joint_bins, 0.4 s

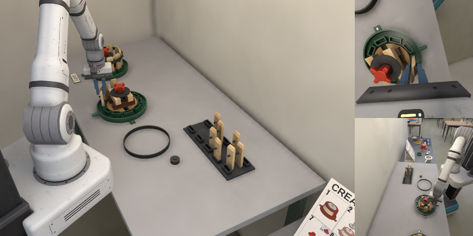R joints -36 37 110 1 33 -13, 465 297 99, -1 1 -100, -74 67 1, 17. Torso joints 548. Base. Camera -313 -759 896, 62 51 -60, 62 -78 -2

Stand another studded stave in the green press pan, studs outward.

144 105 134 127 145 106 54 128 128 128 128
